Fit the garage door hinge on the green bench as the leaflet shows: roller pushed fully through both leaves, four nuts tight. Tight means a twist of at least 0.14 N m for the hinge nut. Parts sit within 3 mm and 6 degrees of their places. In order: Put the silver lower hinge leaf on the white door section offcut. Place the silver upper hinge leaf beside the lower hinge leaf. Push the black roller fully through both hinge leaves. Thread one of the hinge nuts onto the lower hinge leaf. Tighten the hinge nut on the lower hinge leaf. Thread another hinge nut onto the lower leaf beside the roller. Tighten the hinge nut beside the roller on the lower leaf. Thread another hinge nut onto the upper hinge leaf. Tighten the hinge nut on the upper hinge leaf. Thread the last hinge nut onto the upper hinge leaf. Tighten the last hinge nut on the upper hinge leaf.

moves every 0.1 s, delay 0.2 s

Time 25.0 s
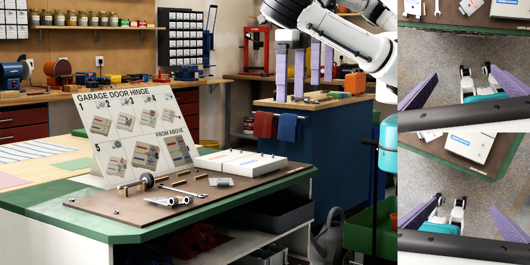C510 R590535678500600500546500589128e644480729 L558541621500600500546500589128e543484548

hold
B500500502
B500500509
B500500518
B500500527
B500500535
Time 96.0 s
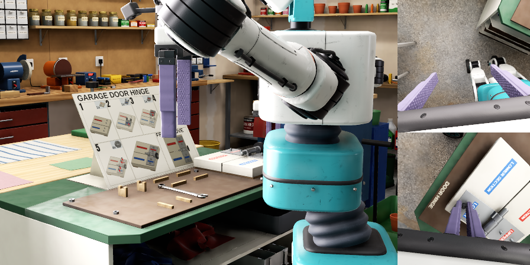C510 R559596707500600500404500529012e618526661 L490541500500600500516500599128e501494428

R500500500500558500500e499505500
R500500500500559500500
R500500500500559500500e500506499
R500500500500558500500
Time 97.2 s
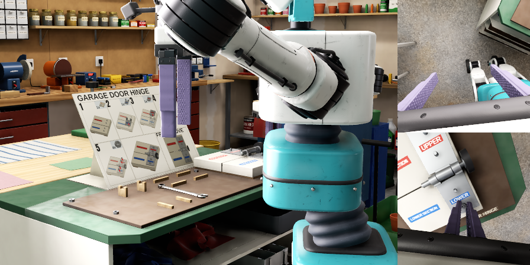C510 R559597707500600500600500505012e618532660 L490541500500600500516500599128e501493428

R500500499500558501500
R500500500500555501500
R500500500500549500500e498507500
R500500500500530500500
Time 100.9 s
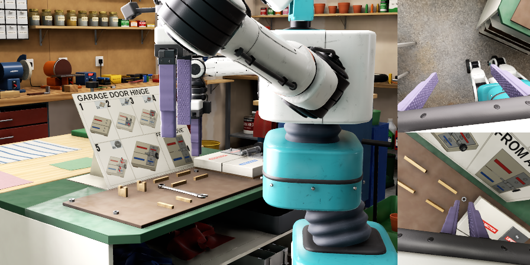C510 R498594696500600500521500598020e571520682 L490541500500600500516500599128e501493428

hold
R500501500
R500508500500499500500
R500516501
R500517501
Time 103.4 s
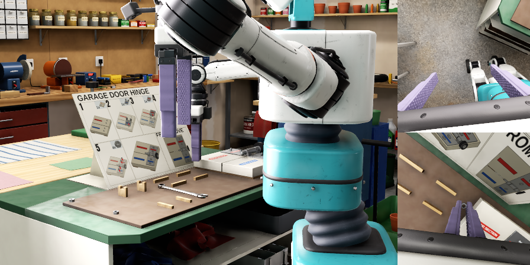C510 R498593696500600500520500598012e572520682 L490541500500600500516500599128e501493428

R522483507500472499500e517502498
R529495510500463500500e524506496 Le500502499
R532500511500459500500
R532500510500458500500
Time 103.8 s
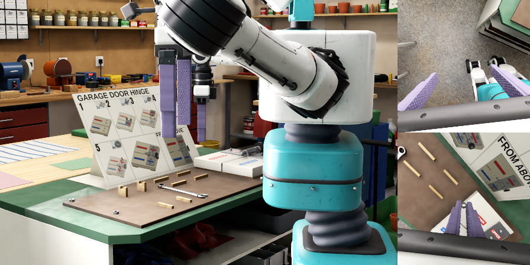C510 R503582698500600500494500600012e577519682 L490541500500600500516500599128e501494428

R533501510500457499500
R533500511500457499500
R533500511500457499500
R532500511501457500500e523505490
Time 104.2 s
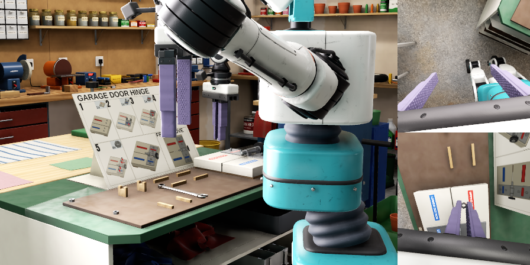C510 R519582703500600500430500571012e592522678 L490541500500600500516500599128e501494428

R532500511501458500500e521507490
R532500511500458499500
R533501511500457499500
R532501510500458500500
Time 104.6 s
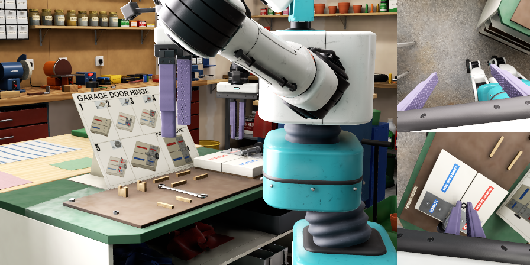C510 R532582708500600500402500522012e599523674 L490541500500600500516500599128e501493428

R528501509500463500500e516503490
R523503508500470499500e512503492
R516510506500479499500e507502495
R509515503500487500500
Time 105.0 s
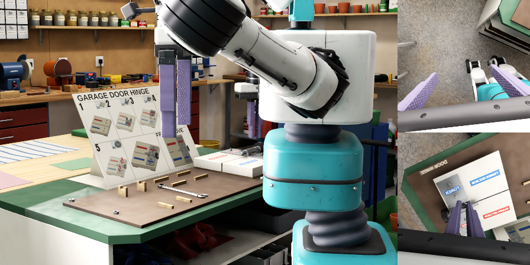C510 R546582712500600500408500461012e607524670 L490541500500600500516500599128e501494428

R504511501500494500500
R501504500501498500500
hold
hold
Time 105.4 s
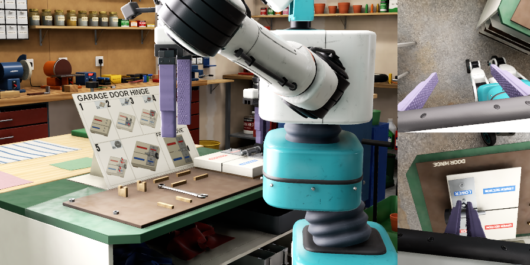C510 R551587714500600500419500442012e610524668 L490541500500600500516500599128e501493428

R500507500
R500514500499500500500
R500514500
R499511500
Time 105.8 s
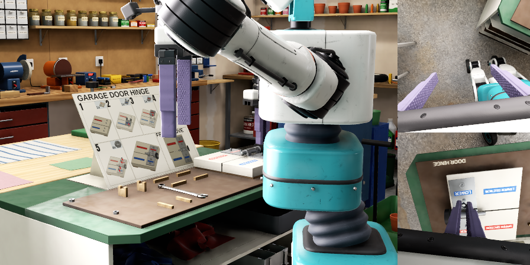C510 R551589714500600500419500441012e610525668 L490541500500600500516500599128e501493428

R500508500
R500506500
R500506500
R500506500500504501500
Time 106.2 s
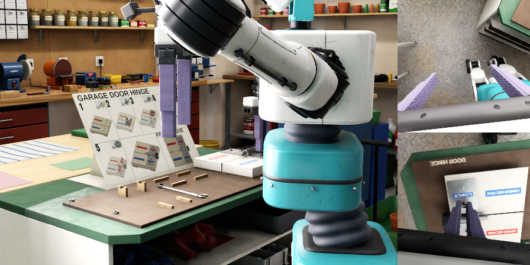C510 R551594714500600500419500441012e610525668 L490541500500600500516500599128e501493428

R500503500500525501500e501504499
R500501500500547500500
R500501500500556500500e501503499
R500501500500558500500
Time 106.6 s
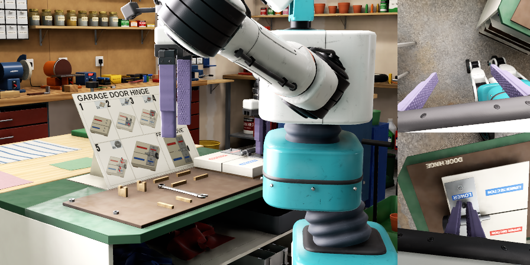C510 R551595714500600500407500464012e610525668 L490541500500600500516500599128e501494428

R500501500500559500500e501503499
R500501500500559500500
R500501500500558500500e501503499
R500501500500558501500
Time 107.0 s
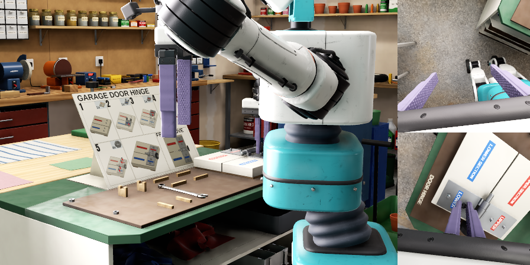C510 R551595714500600500409500540012e610526668 L490541500500600500516500599128e501494428

R499501500500558501500e501503499
R499501500500559500500
R499501500500559500500e499504500
R499501500500558501500
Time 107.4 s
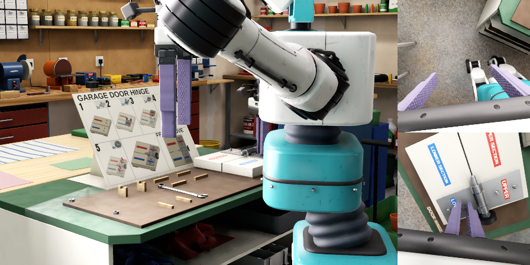C510 R551595714500600500474500597012e610527667 L490541500500600500516500599128e501494429

R499501500500558501500
R499501500500558501500e498504501
R499501500500559501500
R499500500500559501500e499505500
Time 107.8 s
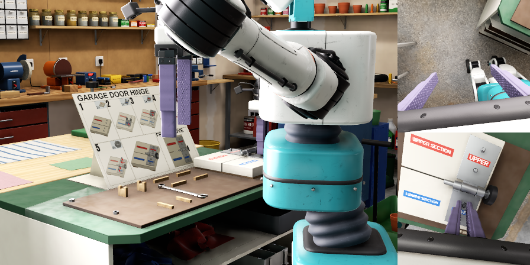C510 R551595713500600500559500580012e610528667 L490541500500600500516500599128e501494428

R499500500499558501500
R499500500499558501500
R499500501500559500500e499504500
R499500501500559500500
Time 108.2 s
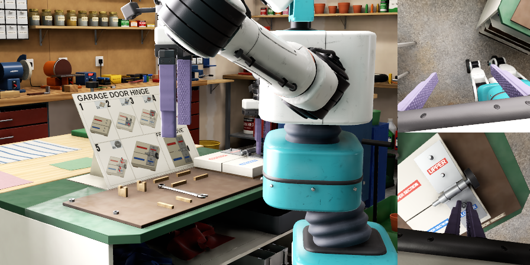C510 R551596713500600500600500504012e610530667 L490541500500600500516500599128e501494428

R499500501500558501500e499505500
R499500501500558501500
R499500501500558500500e499504500
R500500501500557500500
